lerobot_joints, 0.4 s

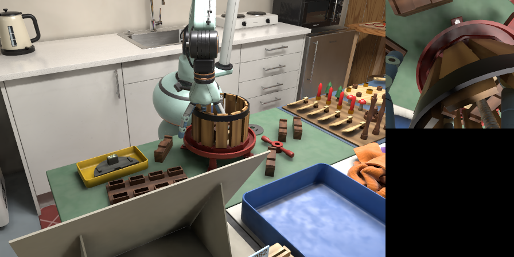R joints 33 23 98 8 52 -125, 407 -263 109, 0 3 -100, 4 100 3, 129, tips 0 -82 147, 60 32 151, -59 32 151. Torso joints 243. Base. Camera 1138 -778 576, -74 48 -47, 54 84 -1
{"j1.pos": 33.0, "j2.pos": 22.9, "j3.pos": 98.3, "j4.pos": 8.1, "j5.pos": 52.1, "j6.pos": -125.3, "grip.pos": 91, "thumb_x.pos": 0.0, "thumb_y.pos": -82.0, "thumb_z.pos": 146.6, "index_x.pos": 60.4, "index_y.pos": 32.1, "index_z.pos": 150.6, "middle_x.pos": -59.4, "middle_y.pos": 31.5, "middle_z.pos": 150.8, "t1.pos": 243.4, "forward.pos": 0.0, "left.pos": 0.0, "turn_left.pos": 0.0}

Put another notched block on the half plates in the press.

{"j1.pos": 32.9, "j2.pos": 23.8, "j3.pos": 98.7, "j4.pos": 8.2, "j5.pos": 50.9, "j6.pos": -125.5, "grip.pos": 80, "thumb_x.pos": 0.0, "thumb_y.pos": -81.6, "thumb_z.pos": 146.3, "index_x.pos": 50.2, "index_y.pos": 30.4, "index_z.pos": 152.4, "middle_x.pos": -48.9, "middle_y.pos": 30.2, "middle_z.pos": 152.5, "t1.pos": 243.4, "forward.pos": -0.1, "left.pos": 0.1, "turn_left.pos": 0.0}
